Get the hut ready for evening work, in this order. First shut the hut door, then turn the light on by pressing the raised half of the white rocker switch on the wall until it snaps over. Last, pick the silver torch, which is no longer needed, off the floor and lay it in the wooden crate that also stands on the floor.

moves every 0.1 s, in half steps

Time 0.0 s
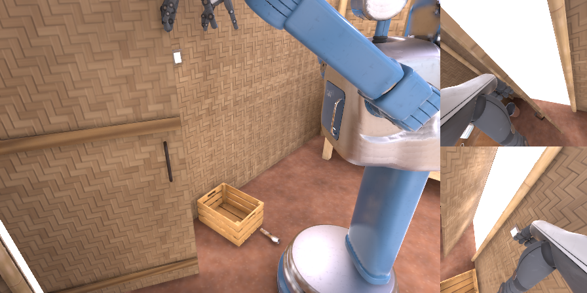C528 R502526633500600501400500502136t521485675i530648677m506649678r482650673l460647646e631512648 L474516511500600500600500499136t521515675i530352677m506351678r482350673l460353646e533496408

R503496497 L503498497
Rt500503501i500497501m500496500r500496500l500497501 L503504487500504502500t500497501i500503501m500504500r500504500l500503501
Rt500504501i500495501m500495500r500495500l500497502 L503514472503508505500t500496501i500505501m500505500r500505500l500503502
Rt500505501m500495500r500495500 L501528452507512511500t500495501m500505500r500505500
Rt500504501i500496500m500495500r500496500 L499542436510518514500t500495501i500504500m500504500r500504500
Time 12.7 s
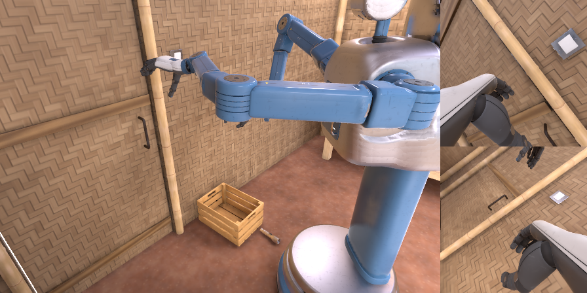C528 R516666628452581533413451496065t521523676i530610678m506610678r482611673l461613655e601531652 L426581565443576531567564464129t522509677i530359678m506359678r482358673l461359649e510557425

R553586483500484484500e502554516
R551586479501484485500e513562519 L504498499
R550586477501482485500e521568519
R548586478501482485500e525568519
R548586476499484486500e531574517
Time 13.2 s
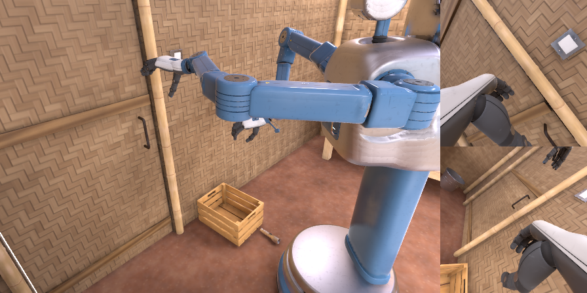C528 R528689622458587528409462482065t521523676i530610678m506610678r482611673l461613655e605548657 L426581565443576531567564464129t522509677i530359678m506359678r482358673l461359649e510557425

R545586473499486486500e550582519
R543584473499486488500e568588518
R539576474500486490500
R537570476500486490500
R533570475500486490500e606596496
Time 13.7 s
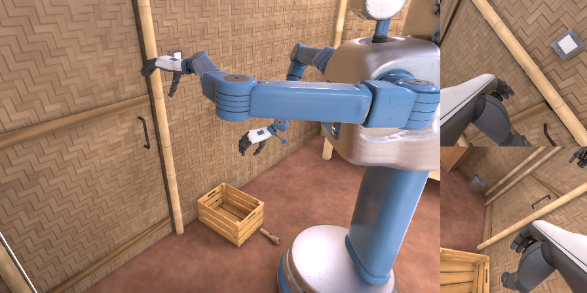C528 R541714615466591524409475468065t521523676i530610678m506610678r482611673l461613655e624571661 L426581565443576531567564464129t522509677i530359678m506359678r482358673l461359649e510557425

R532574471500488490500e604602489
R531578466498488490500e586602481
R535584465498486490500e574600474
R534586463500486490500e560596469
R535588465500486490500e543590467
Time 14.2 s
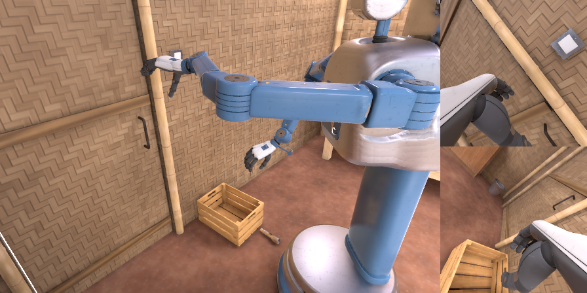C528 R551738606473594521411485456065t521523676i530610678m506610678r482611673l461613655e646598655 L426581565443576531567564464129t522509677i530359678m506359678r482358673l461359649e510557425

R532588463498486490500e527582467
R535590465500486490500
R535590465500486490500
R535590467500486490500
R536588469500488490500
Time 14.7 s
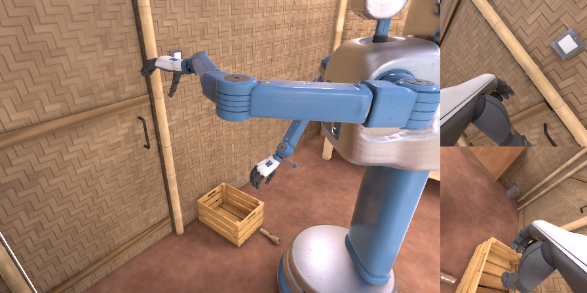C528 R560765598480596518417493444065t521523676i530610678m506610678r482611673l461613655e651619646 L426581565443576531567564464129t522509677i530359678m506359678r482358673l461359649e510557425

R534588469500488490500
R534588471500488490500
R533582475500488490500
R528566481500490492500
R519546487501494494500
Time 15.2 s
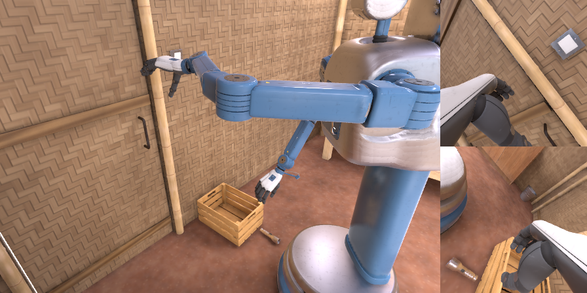C528 R569787591487598516423501436065t521523676i530610678m506610678r482611673l461613655e652636635 L426581565443576531567564464129t522509677i530359678m506359678r482358673l461359649e510557425

R512528491501496496500
hold
R502498500
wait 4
R500498500
hold
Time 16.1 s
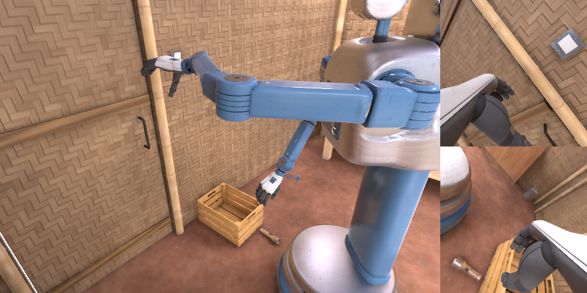C528 R570790591488598516424502435065t521523676i530610678m506610678r482611673l461613655e651638633 L426581565443576531567564464129t522509677i530359678m506359678r482358673l461359649e510557425

R500498500
hold
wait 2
R500502500e491504504 L501502496e499508506
R500510500e491512504 L501510496e499516506
R500520500e494524501 L501520498e499526506
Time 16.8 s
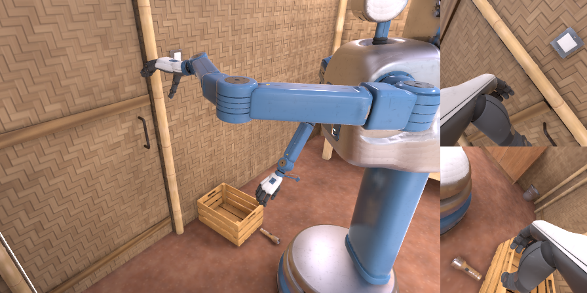C528 R570791591488598516424502435065t521523676i530610678m506610678r482611673l461613655e650639634 L426582565443577531567564464129t522509677i530359678m506359678r482358673l461359649e510559425

R502528500e498532499 L504526499e500534508
R502536500e499540496 L504534499e499540506
R501544498e502550491 L503542497e499546506
R500548498e503554489 L501548498e499550506
R502544500e501548494 L501544498e499546506
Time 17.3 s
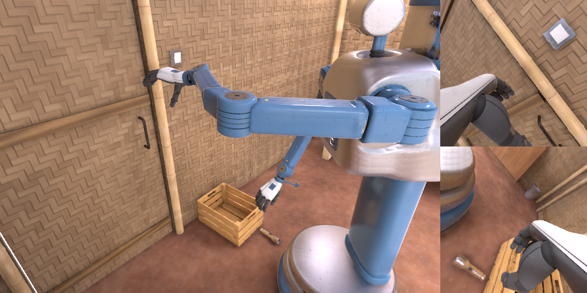C528 R570802591488598516424502435065t521523676i530610678m506610678r482611673l461613655e651650632 L426594565443577531567564463129t522509677i530359678m506359678r482358673l461359649e510570425

R500536500e498542499 L503536497e499542506
R500536500e498542500 L503534497e499540506
R502538500e496544501 L503536497e499544506
R500540500e498544499 L501538498e499546506
R500536500e498542499 L501536498e499542506
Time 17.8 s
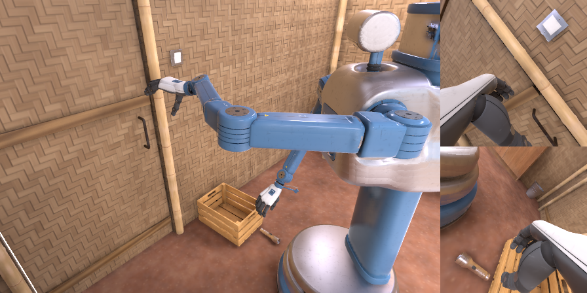C528 R570815591488598516424502435065t521523676i530610678m506610678r482611673l461613655e651662632 L426606565443576531567564464129t522509677i530359678m506359678r482358673l461359649e510581425

R500538500e498542499 L501538498e499542506
R500536500e498542500 L503536497e499542506
R501538498e498544499 L503538497e499544506
R501538498e498542499 L501536498e499542506
R500540500e499544496 L501538498e499544506
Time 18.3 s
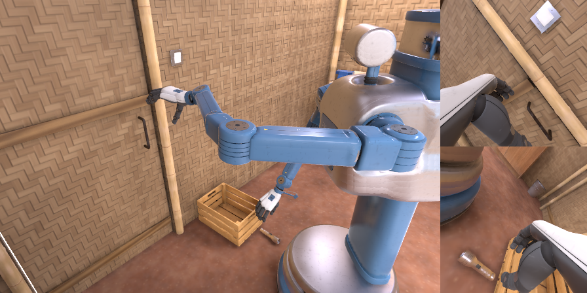C528 R570826591488598516424502435065t521523676i530610678m506610678r482611673l461613655e651673632 L426617565443576531567564464129t522509677i530359678m506359678r482358673l461359649e510592425

R500536500e498542500 L501536498e499542506
R500536500e496542501 L504536499e499542506
R500538500e496542499 L504536499e499542506
R500538500e499542496 L501538498e499544506
R502534500e498538500 L501534498e499540506
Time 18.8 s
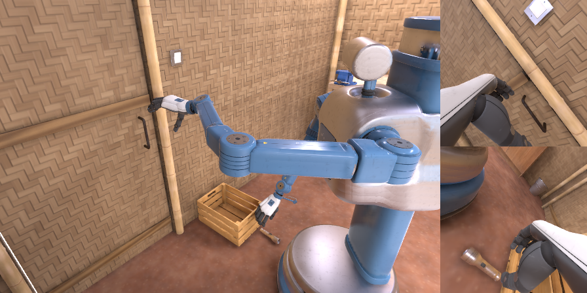C528 R570836591488598516424502435065t521523676i530610678m506610678r482611673l461613655e651684632 L426627565443576531567564463129t522509677i530359678m506359678r482358673l461359649e510603425

R502534500e498540500 L501534498e501540506
R500536500e498542500 L503534497e501542506
R501540498e498544499 L501538498e499544506
R500538500e498544499 L501538498e499544506
R500536500e496540501 L501536498e499542506
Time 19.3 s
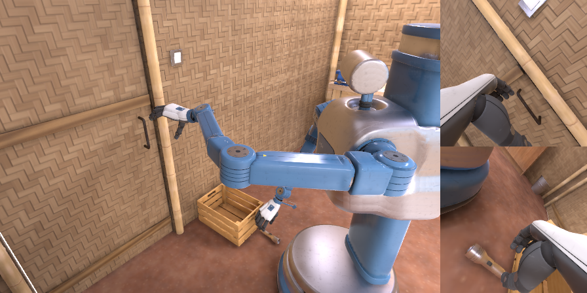C528 R570848591488598516424502435065t521523676i530610678m506610678r482611673l461613655e650695632 L426639565443577531567564463129t522509677i530359678m506359678r482358673l461359649e510614425

R500528500e494534508 L503528497e501538506
R500520500e492524510 L503518497e501528506
R502510500e495514505 L504510499e501518506
Re500506498 L502502500
L501498498
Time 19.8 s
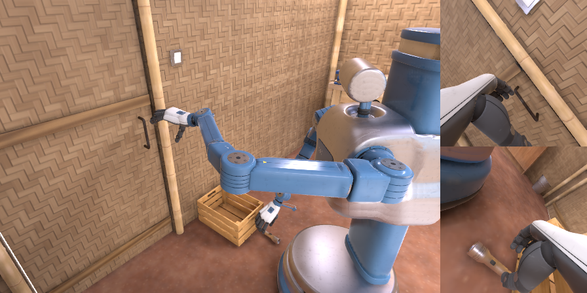C528 R570852591488598516424502435065t521523676i530610678m506610678r482611673l461613655e649700634 L426643565443576531567565464129t522509677i530359678m506359678r482358673l461359649e510620425

hold
R500500500
hold
R502504501t500503500i500497500m500497500r500497500l500497500
R507520504499500502500t500505500i500495500m500495500r500495500l500494500
R512534507i500495500m500495500r500495500
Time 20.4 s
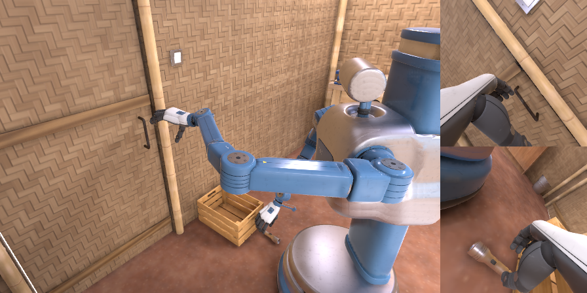C528 R570854591488598516424501435060t522526677i530607678m506607678r482608673l461610655e653703631 L426643565443576531567564464129t522509677i530359678m506359678r482358673l461359649e510620425

R516544508t500504500i500495500m500495500r500495500l500494500
R510544508t500504500i500495500m500495500r500495500l500494500
R509544502500500500500i500495500m500495500r500495500l500495500
R504538499t500504500i500495500m500495500r500495500l500495500
R500532498t500504500i500495500m500495500r500495500l500495500
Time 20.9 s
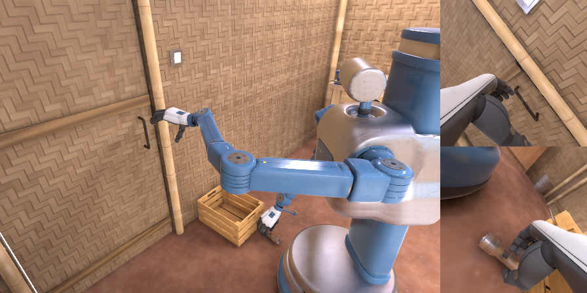C528 R572866592487598514424500435047t522531677i530599678m506599678r482600673l461602655e663716613 L426643565443576531567564463129t522509677i530359678m506359678r482358673l461359649e510620425

R500524500t500504500i500495500m499495500r500495500l500495500
Rt499504500i500495500m499495500r500495500l500495500
Rt499504500i500495500m500495500r500495500l500495500
R502502501t500504500i500494500m500495500r500495500l500495500
Rt500505500i500494500m500495500r500495500l500495500
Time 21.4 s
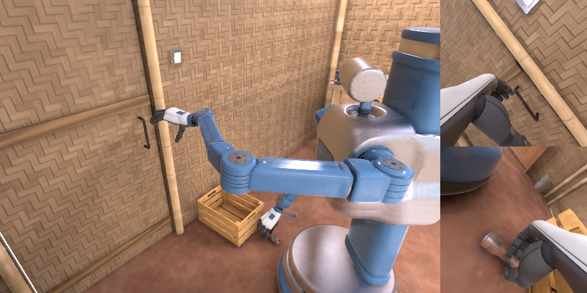C528 R572868592487598514424500435035t521537677i530594678m506592678r483593673l460594655e663719609 L426643565443576531567564464129t522509677i530359678m506359678r482358673l461359649e510620425

Rt500505500i500493499m500495500r500495500l500495500
Rt500505500i500492499m500495500r500495500l501495500
Rt500500499i500491499m500500499r500495500l501495500
Rm500501499r500495500l500495500
Ri500492499r500495500l500495500
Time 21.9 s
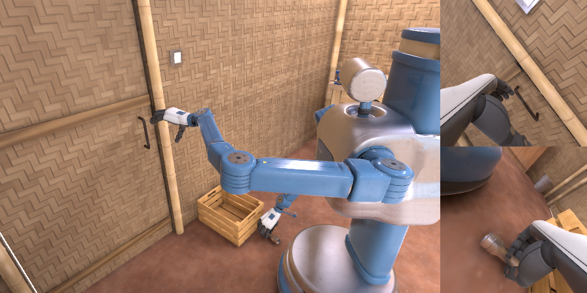C528 R572868592487598514424499435028t521539677i530589679m505588678r483585673l461586655e663719609 L426643565443576531567564464129t522509677i530359678m506359678r482358673l461359649e510620425

Ri500491499r500498500l500495500
Rt500500501i500490499r500501500l500495500
Ri500489498l500495500
Ri499488498
Rt500507499i499492498r500499499l500503500
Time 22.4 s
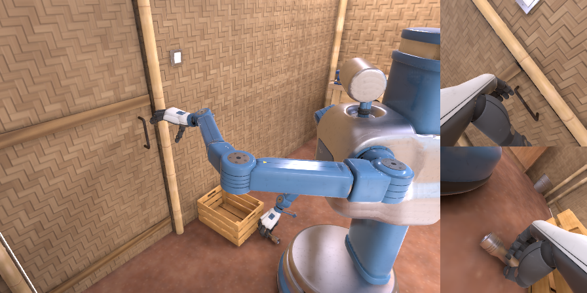C528 R572868592487598514424499435028t521537677i530585680m505589678r482584673l461578655e663719609 L426643565443576531567564464129t522509677i530359678m506359678r482358673l461359649e510620425

R507504502t502520495i499487496m500497499r500497499
R505500505t503531491i499482493m501494498r500497499
R505498503t504534489i499477491m501492497r500496499
Rt503531489
Rt503532489i498475490m500492497r501495498l500499500
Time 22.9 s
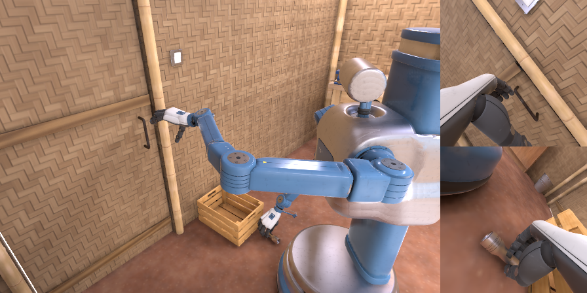C528 R572868592487598515424500435022t522542676i531585680m506587677r482583673l461582655e663718610 L426643565443576531567564463129t522509677i530359678m506359678r482358673l461359649e510620426

Ri498475491
hold
hold
hold
R502480500
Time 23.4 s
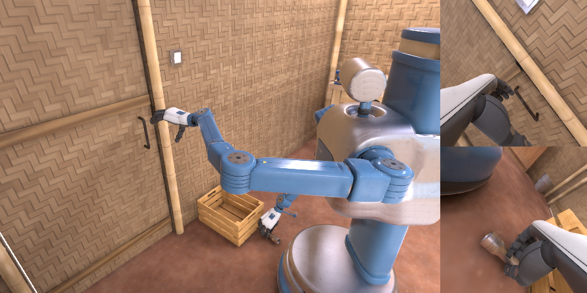C528 R572868593487598515424500435022t522542676i531585680m506587677r483583672l461581655e663718610 L426643565443576531567564464129t522509677i530359678m506359678r482358673l461359649e510620426

R503458497500502500500
R509436487500508502500
R520422470500512502500
R528412462500518500500
R530408462500522500500
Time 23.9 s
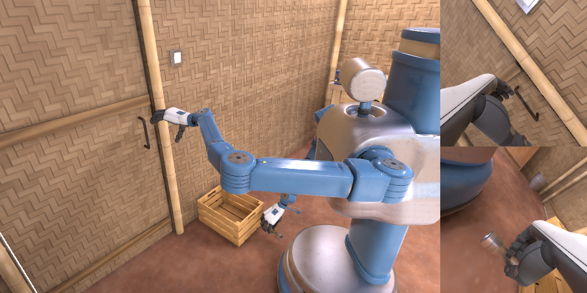C528 R576851587488598517418500443022t522542676i532585680m506586677r483583672l461581655e660701630 L426643565443576531567564464129t522509677i530359678m506359678r482358673l461359649e510620425

R524404465500524500500e485434555
R514400472500524500500e488442544
R493400489500528500500e487446540
R474402504500530500500e482452535
R454410522500530500500e473458531
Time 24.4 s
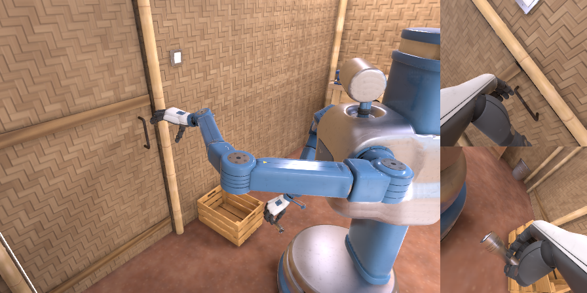C528 R578825582492598520406500466022t522542676i532585680m506586677r483583672l461581655e657685643 L426643565443576531567564464129t522509677i530359678m506359678r482358673l461359649e510620425

R439422536500528500500e467462527
R429434546500526500500e463468524
R422444552500524500500e460474520
R421456556500522502500e461480518
R420462561500520502500
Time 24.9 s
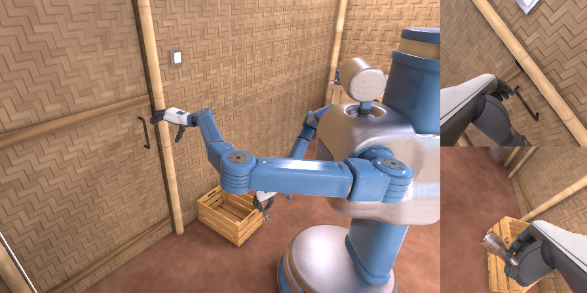C528 R560808595497598521401500490022t522542676i532585680m506586677r483583672l461581655e648675649 L426643565443576531567564464129t522509677i530359678m506359678r482358673l461359649e510620425

R420468561500520500500
R417470564500520500500
R418476561500518502500
R419480563500516502500
R419484563500516502500
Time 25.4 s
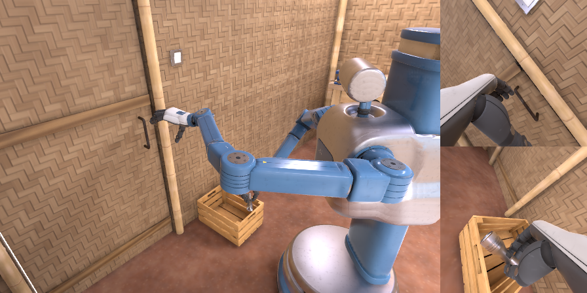C528 R538802612502598520400500508022t522542676i532585680m506586677r483583672l461581655e639674651 L426643565443576531567564464129t522509677i530359678m506359678r482358673l461359649e510620425

R419486563500518502500
R419490563500518500500
R419494563500518502500e460528487
R422496560500518502500e461534483
R427498555500518502500e464542478
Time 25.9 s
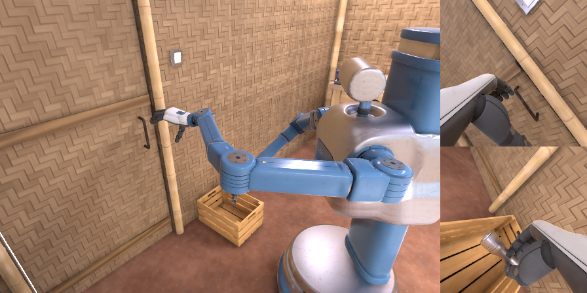C528 R516801630506598519403501525022t522542676i532585680m506586677r483583672l461581655e629680648 L426643565443576531567564464129t522509677i530359678m506359678r482358673l461359649e510619425

R442500541500518502500e468542477
R458502529503516503500e474536480
R479500514503508503500e486524487
hold
hold
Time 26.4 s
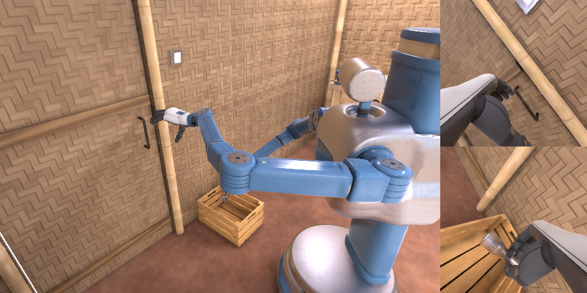C528 R506802637507598518407500535022t522542676i532585680m506586677r483583672l461581655e623687645 L426643565443576531567564464129t522509677i530359678m506359678r482358673l461359649e510620425

R502496500
R500500500
R502520500i497474490m500494498r500497499
R506544501
R506570501
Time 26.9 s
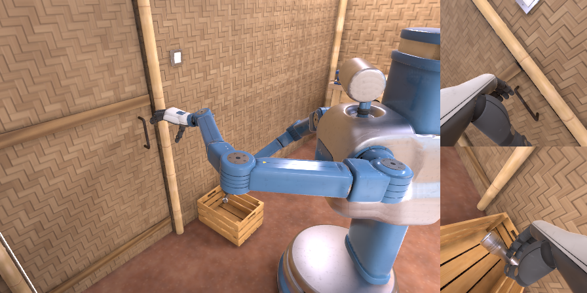C528 R506806637507598519406500535022t522542676i532585680m506587677r483583672l461581655e623690643 L426643565443576531567564464129t522509677i530359678m506359678r482358673l461359649e510620425

R504588499
R503598495
R503598495
R501598498e475564440
R501598498e470562437
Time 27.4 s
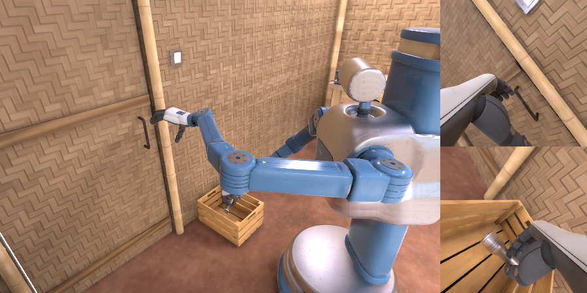C528 R507835638508598518406501535022t522542676i532585680m506587677r482583672l461581655e619707629 L426643565443576531567564464129t522509677i530359678m506359678r482358673l461359649e510620425

R501600498e466564430
R501598498
R500588498
R501576496
R501554496
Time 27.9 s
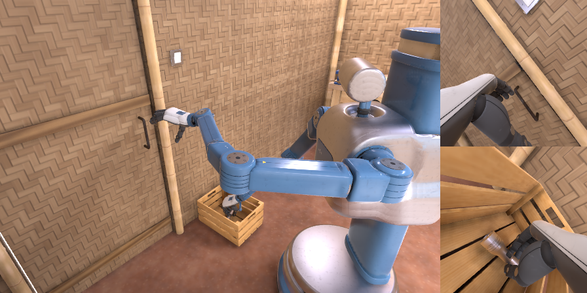C528 R507859638508598518406501535022t522542676i532585680m506587677r482583672l461581655e609722611 L426643565443576531567564464129t522509677i530359678m506359678r482358673l461359649e510620425

R501534498
R502514500
Rt504534489i497478492m500494498
hold
hold
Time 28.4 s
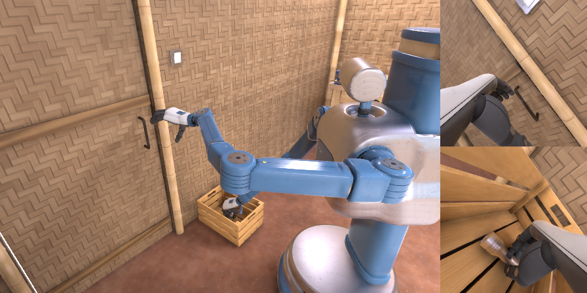C528 R506865637506598519406499535022t521541677i530584680m505586677r482582672l461581655e607725606 L426643565443576531567564464129t522509677i530359678m506359678r482358673l461359649e510620425

R504508501t503526492i499483494m500495498r500498499
R504510501t501509498i500494498m500498499r500499500
Rt500499500i500501500m500501500r500501500
Rl500501500
Ri500502500m500502500r500502500l500502500
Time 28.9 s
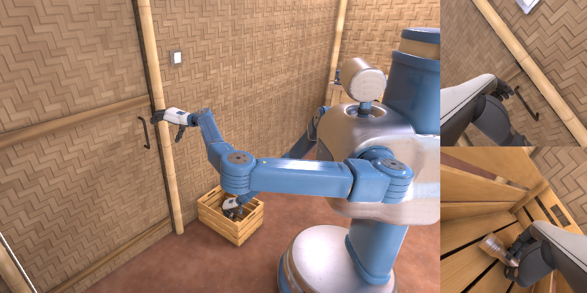C528 R506865638505598519406498535026t521537677i530583679m505586677r482583672l461581655e606725606 L426643565443576531567564464129t522509677i530359678m506359678r482358673l461359649e510620426

R508506498t501502499i500503500m500502500r500502500l500502500
R508490498t501500499i500506500m500504500r500504500l500504500
R506470499t501497499i500510500m500507500r500509500l500508500
R500444502t500493500i500515499m500510501r500512501l499514500
R499424502t500492500i500515499m500512501r500513501l500516500e526460562
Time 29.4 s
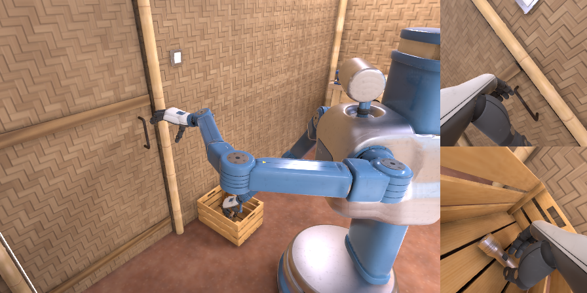C528 R507861638506598519406499535035t521536676i530591679m505592677r482590672l461588655e611722611 L426643565443577531567564463129t522509677i530359678m506359678r482358673l461359649e510620425

R502412500t500491500i500511499m500512501r500512500l500517500e527450568
R502406500t500491500i500508500m500511500r500512500l501515500e526446566
R502402500t500491500i500507500m500510500r500511500l501512500e522444565
R500400500t500495500m500505500r500507500
R502398500t500499500
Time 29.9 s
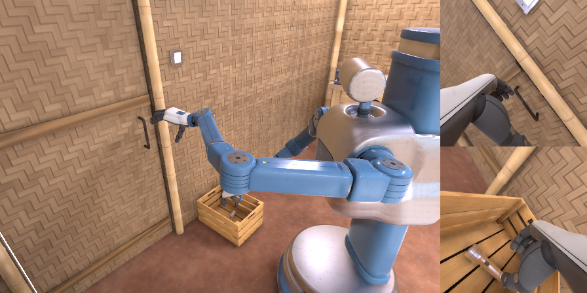C528 R507837638506598519407498535066t521522676i530609678m505610678r482609673l461612655e620708629 L426643565443576531567564464129t522509677i530359678m506359678r482358673l461359649e510620425

R502398500m501499500
R500398502
R500400502e502434549
R502408500e498436544
R500418500
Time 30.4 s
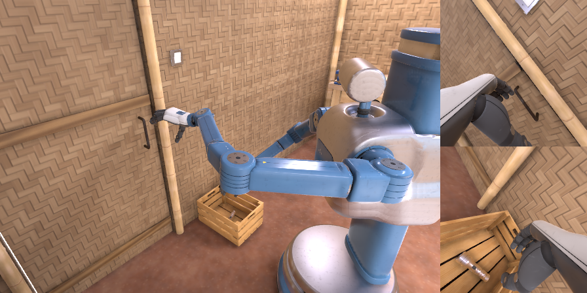C528 R507810638506598519406498535067t521522676i530610678m506610678r482611672l461614655e624691643 L426643565443576531567564463129t522509677i530359678m506359678r482358673l461359649e510620425

R500438500
R502456500
R502476500
hold
hold
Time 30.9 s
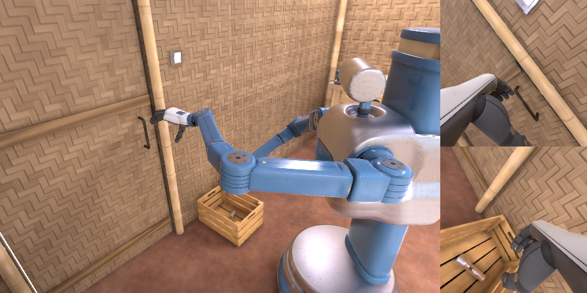C528 R507799638507598519406500535066t521522676i530610678m506610678r482611672l461614655e624684647 L426643565443576531567564464129t522509677i530359678m506359678r482358673l461359649e510620425

hold
hold
hold
hold
hold
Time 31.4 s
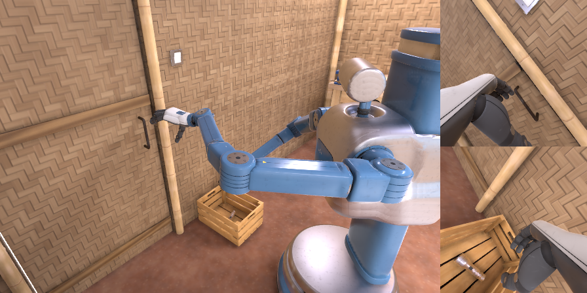C528 R507799638507598519406500535066t521522676i530610678m506610678r482611672l461614655e624684647 L426643565443576531567564464129t522509677i530359678m506359678r482358673l461359649e510620425

hold
hold
hold
hold
hold
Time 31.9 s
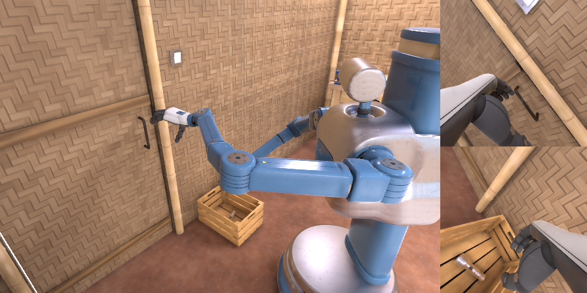C528 R507799638507598519406500535066t521522676i530610678m506610678r482611672l461614655e624684647 L426643565443576531567564464129t522509677i530359678m506359678r482358673l461359649e510620425

done
